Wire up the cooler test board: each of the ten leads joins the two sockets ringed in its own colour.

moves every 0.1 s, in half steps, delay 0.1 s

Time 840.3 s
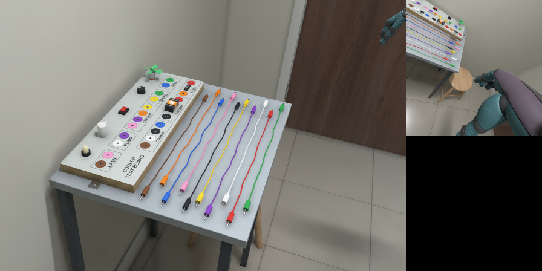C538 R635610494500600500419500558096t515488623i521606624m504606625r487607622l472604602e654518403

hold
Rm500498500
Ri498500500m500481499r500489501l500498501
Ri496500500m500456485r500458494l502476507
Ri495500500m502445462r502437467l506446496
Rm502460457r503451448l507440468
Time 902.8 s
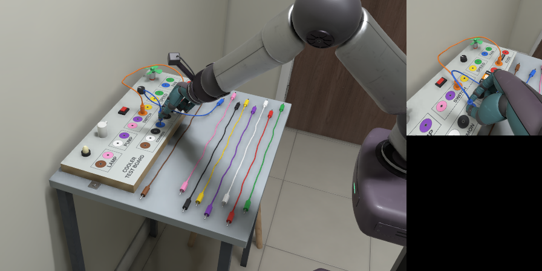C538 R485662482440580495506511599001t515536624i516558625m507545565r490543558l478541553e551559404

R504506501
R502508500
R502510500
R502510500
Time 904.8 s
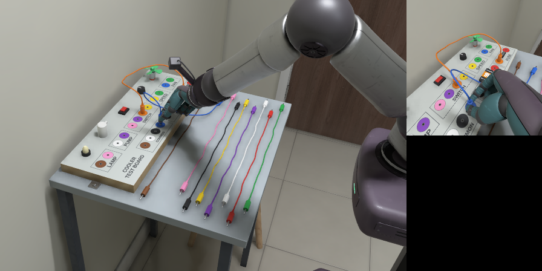C538 R485665482439579495506511599000t515536624i516558625m507545563r490543556l478542551e549562402

Rt500499500i500500499l500500499
Rt500498500i500502500l500500499
Rt500497500i499503500
hold
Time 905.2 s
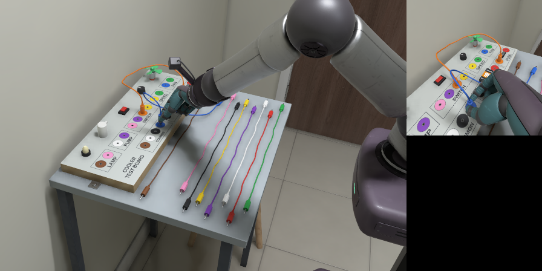C538 R485665482439579495506511599003t515534625i516559625m507545563r490543556l477542550e549562402

Rt500498500i500501500m500500501r500500501l501500501
Ri500501500m500500502r500499502l502497503
Rm499499507r500498506l501499504
Rm499499505r500499504l501498504
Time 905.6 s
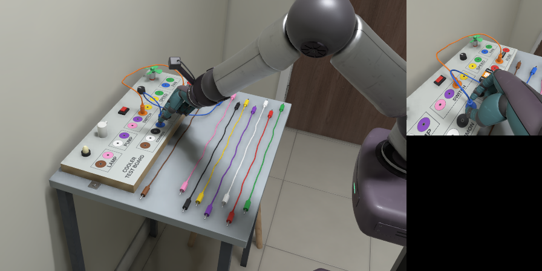C538 R485665482439579495506511599006t515532624i516562625m507544565r490542558l478540552e549562402

Rm500498505l500499505
R500498500502500488500m500499504r500500502
R496492499504498470500l500501503
R492482501507498453500r500500502l501500502
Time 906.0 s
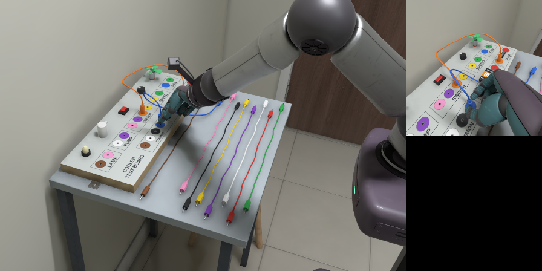C538 R485665482442581495506510599005t515532624i516562625m506542571r490541562l478539558e550561403

R490474502508498445500m500501502r500500502
R488470502509496441500r500500502
R488472500509496441500r500500502
R492480499505498450500
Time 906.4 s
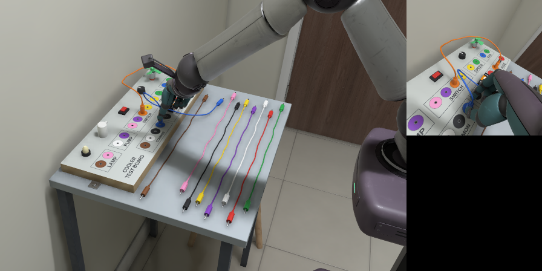C538 R484662482468595499507503600006t515532624i516562625m506543574r490541565l479539559e556552421

Rr500499501
R502496500500500486500
hold
hold
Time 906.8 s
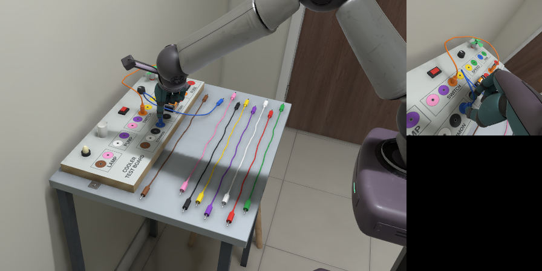C538 R484661482486599501507500600006t515532624i516562625m506543574r490540566l479539559e555553426

hold
Rt500505500i500496500
R504500503
Rt500505500i500495500
Rt500505500i500495500
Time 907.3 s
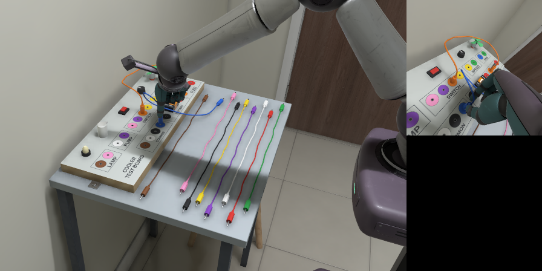C538 R484661482486599501506500600000t515536624i516559625m506543574r490540566l479539559e555553426

R504500501t500505500i501495500
Rt500505500i501495500
R502508500t500504499
R502514500t500509497i501490497m500500499r500500499l500501499
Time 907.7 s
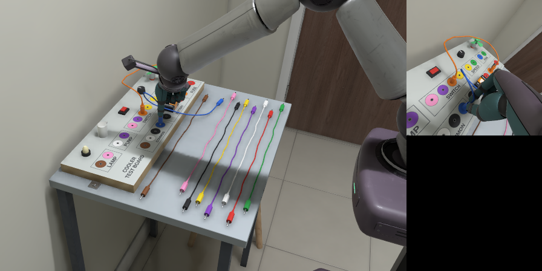C538 R484661482486599501507500600000t515539625i516556626m506543574r490540566l479539559e555553426

Rt501514495i502486495m500500497r500500497l500500497
R504512501t501514495i502485494l501500497
Rm500500497r500500497l501500497
Rm500500497r500500497l501501497
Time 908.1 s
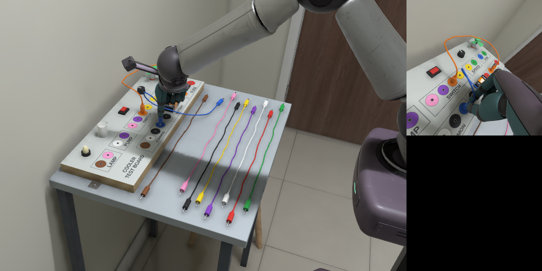C538 R484662482485599501507500600000t515540625i516555626m506543571r490540563l479539557e554554426

Rm500500497r500500497
hold
Rm500500497r500500497l500500498
R502510498
R502514498
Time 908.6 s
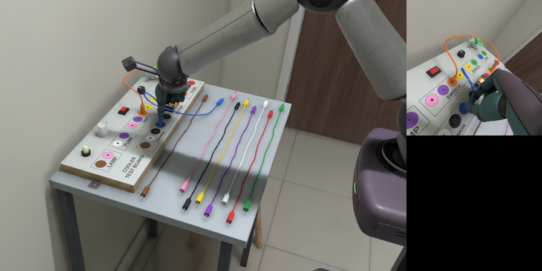C538 R484662482485599501507500600000t515540625i516554626m506543568r490540560l479540554e554554426

R503520496m500500497r499501498l500501499
R502526498
R504532499
R504538499m500501499r500502499l500501499
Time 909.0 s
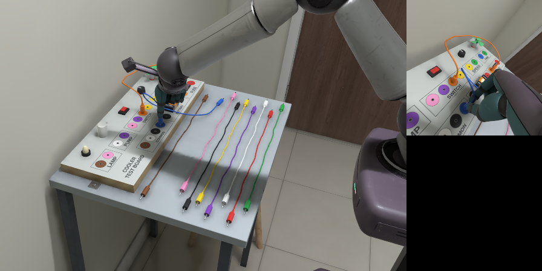C538 R484662482485599501507500600000t515540625i516554626m507544564r490541557l479541552e554555426

R504540499
R504536499
R504536499
R504528499
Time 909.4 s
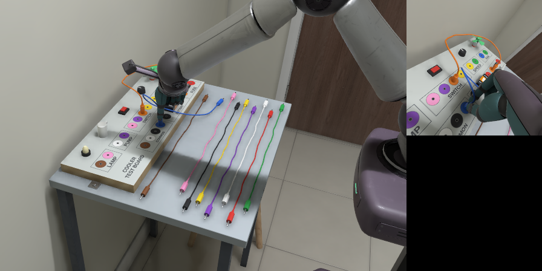C538 R484663482485599502506499600000t515539625i516554626m507544563r490542556l478542551e553555426

R504512499
R504504499
R504502499
hold
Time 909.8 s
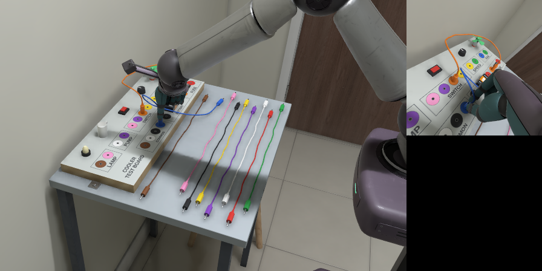C538 R484663482485599501507500600000t515539625i516554626m507545563r490542556l478542551e553555426

hold
hold
R502498500
hold
